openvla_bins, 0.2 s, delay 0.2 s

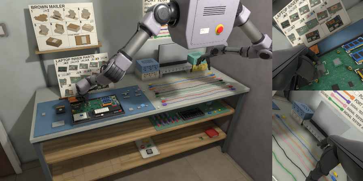R 555 -200 1578, 0 86 52, -58 -42 69, 96, tips 15 -12 123, 26 105 124, 5 106 125, -16 106 122, -40 102 103. L -352 87 1354, 6 84 54, 49 44 -75, 8, tips 16 -30 124, 22 -62 126, 5 -44 74, -11 -40 66, -27 -37 60. Base. Camera 814, 0 -86 -52

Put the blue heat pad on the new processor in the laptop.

128 128 128 128 128 128 255 128 128 128 128 128 128 128 128 128 128 128 128 128 128 128 138 122 126 127 135 134 23 128 128 128 128 128 128 128 128 128 128 128 128 128 128 128 128 128 128
